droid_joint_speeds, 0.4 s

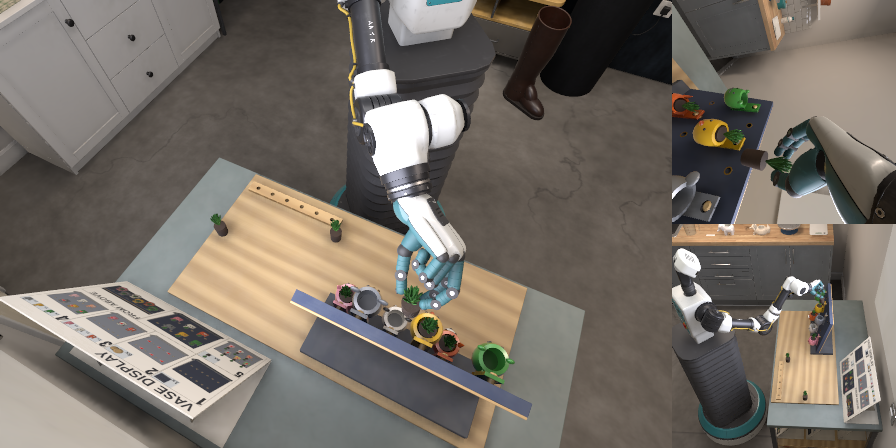R joints 49 4 90 8 -80 -55, 679 -272 390, 54 -43 -72, 71 69 12, 21, tips 14 26 125, 24 60 125, 6 64 125, -10 43 56, -22 42 51. Torso joints 443. Base. Camera 843 -423 914, -49 11 -86, 23 97 -1

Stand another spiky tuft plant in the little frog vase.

[0.38, -0.24, -0.81, 0.13, 0.26, -0.35, 0.94, 0.000, 0.000, 0.000, 0.000, 0.000, 0.000, 0.000, 0.000, 0.000, 0.000, 0.000, 0.000, 0.000, 0.000, 0.000, 0.000, 0.000, 0.000, 0.000]
